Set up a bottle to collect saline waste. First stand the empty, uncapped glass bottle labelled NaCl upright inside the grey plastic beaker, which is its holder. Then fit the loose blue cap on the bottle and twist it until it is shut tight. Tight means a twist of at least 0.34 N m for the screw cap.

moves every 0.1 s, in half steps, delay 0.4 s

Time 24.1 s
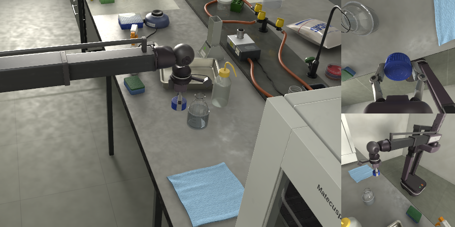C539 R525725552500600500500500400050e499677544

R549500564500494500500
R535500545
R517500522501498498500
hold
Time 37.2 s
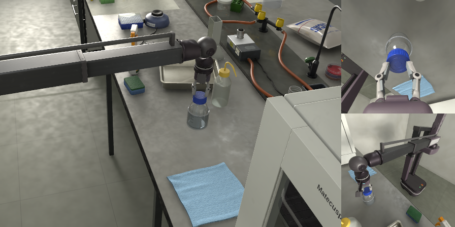C539 R541732572500600501598500479033e518684565

hold
R503502503
hold
hold
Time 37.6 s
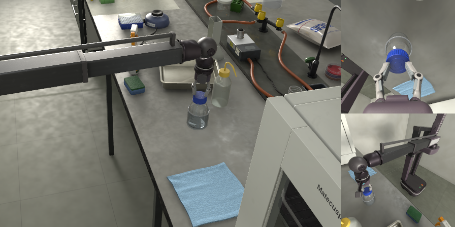C539 R541733572499600500598501479036e518684565

R504502502500500500533
hold
hold
R501500503
hold
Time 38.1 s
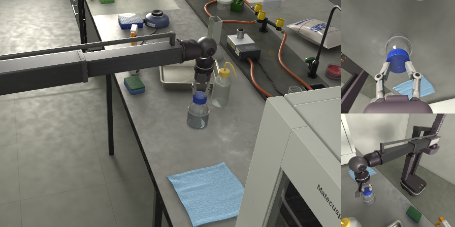C539 R541733572499600500598501479039e518684566

hold
hold
hold
hold
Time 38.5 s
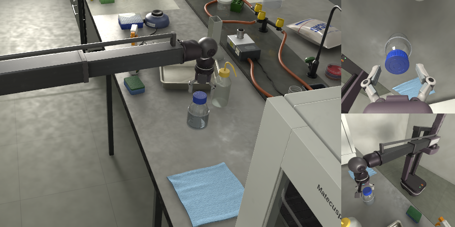C539 R541733573499600500598501479070e518684566

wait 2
R500490500e499490497
R500474500e499474497
R500456500e498462499
R499446502e498456499
R499442502e498454499
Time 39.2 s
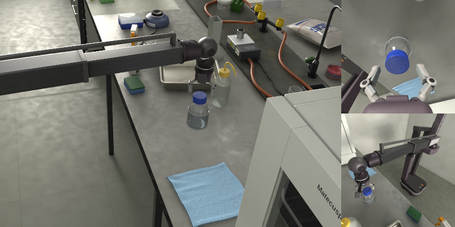C539 R542733573499600500598501479070e518683566

R500442500e498456499
R500446500e499456497
R500460500e499460497
hold
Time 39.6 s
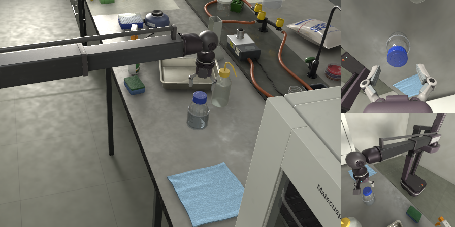C539 R542724573499600500598501479070e518674566

hold
hold
hold
hold
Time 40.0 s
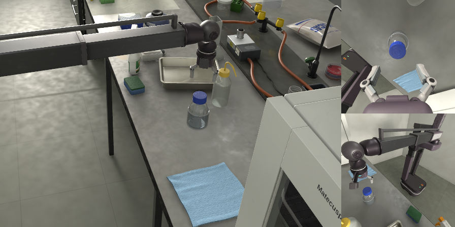C539 R542715573499600500598501479070e518666566

hold
hold
hold
hold
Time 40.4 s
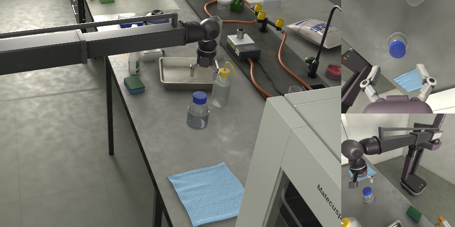C539 R542716573499600500598501479070e518667566

hold
hold
hold
hold
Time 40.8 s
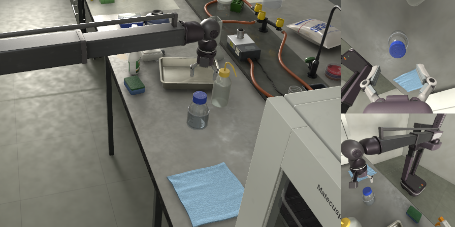C539 R542716573499600500598501479070e518667566

hold
hold
hold
hold
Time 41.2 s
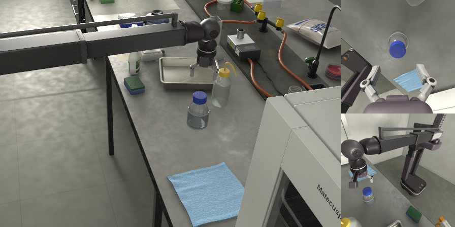C539 R542716573499600500598501479070e518667566

done
